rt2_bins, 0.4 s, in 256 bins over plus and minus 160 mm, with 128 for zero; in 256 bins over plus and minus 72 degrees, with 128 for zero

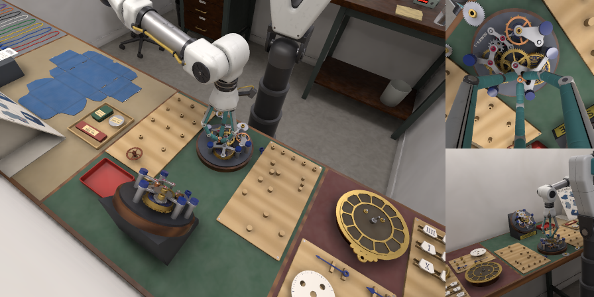R 361 -47 936, 2 1 -100, 97 24 3, 12, tips 0 -11 199, 11 7 200, -11 7 199. Camera 827 175 1547, -56 -25 -79, -50 86 8

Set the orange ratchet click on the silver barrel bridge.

0 128 128 128 128 128 128 226 128 126 128 131 129 128 125 130 128
